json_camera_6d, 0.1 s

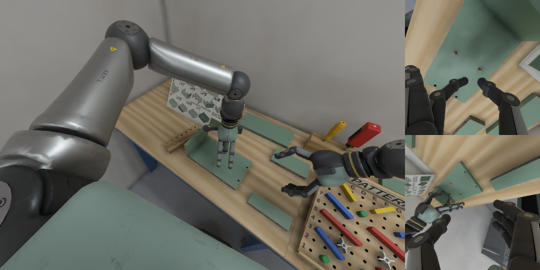R 258 116 462, -57 30 76, 22 95 -21, 81, tips 0 -52 145, 23 47 147, 0 47 147, -23 47 147. L 98 52 660, 0 64 77, 11 -76 64, 17, tips 0 19 146, 23 -99 133, 0 -16 147, -23 -102 129. Base. Camera 638, 0 -64 -77
{"right": {"position": [0.258, 0.116, 0.462], "rotation": [0.790, -0.049, 0.611, 0.218, 0.954, -0.205], "gripper": 0.081, "thumb": [0.000, -0.052, 0.145], "index": [0.023, 0.047, 0.147], "middle": [0.000, 0.047, 0.147], "ring": [-0.023, 0.047, 0.147]}, "left": {"position": [0.098, 0.052, 0.660], "rotation": [-0.994, -0.086, 0.073, 0.113, -0.763, 0.637], "gripper": 0.017, "thumb": [0.000, 0.019, 0.146], "index": [0.023, -0.099, 0.133], "middle": [0.000, -0.016, 0.147], "ring": [-0.023, -0.102, 0.129]}, "base": [0.000, 0.000, 0.000]}

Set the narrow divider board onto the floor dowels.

{"right": {"position": [0.249, 0.140, 0.466], "rotation": [0.879, 0.117, 0.461, 0.086, 0.914, -0.396], "gripper": 0.068, "thumb": [0.000, -0.040, 0.145], "index": [0.023, 0.041, 0.147], "middle": [0.000, 0.041, 0.147], "ring": [-0.023, 0.041, 0.147]}, "left": {"position": [0.098, 0.052, 0.660], "rotation": [-0.994, -0.087, 0.072, 0.113, -0.762, 0.638], "gripper": 0.016, "thumb": [0.000, 0.017, 0.145], "index": [0.023, -0.102, 0.129], "middle": [0.000, -0.016, 0.147], "ring": [-0.023, -0.102, 0.130]}, "base": [0.000, 0.000, 0.000]}
